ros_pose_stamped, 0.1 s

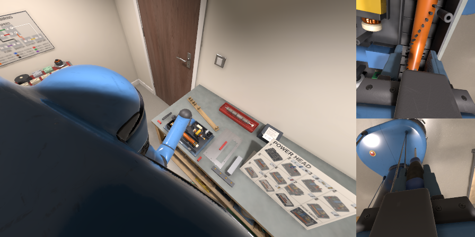R 140 -219 797, 0 0 -100, -9 -100 0, 30. L 427 323 892, 0 -1 -100, -100 1 0, 49. Base. Head 44 56. Camera 81 50 1728, 40 39 -83, 70 -72 0
right_pose: {position: {x: 0.1396, y: -0.2193, z: 0.7970}, orientation: {x: -0.999, y: 0.043, z: -0.001, w: 0.000}}
right_gripper: {position: 0.0298}
left_pose: {position: {x: 0.4272, y: 0.3234, z: 0.8923}, orientation: {x: 0.703, y: -0.711, z: 0.002, w: 0.002}}
left_gripper: {position: 0.0488}
base: {forward: 0.0000, left: 0.0000, turn_left: 0.000}
head: {pan: 0.769, tilt: 0.975}

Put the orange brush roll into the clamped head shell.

right_pose: {position: {x: 0.1396, y: -0.2194, z: 0.7972}, orientation: {x: -0.999, y: 0.043, z: -0.001, w: 0.001}}
right_gripper: {position: 0.0001}
left_pose: {position: {x: 0.4273, y: 0.3262, z: 0.9251}, orientation: {x: 0.706, y: -0.708, z: 0.002, w: 0.002}}
left_gripper: {position: 0.0588}
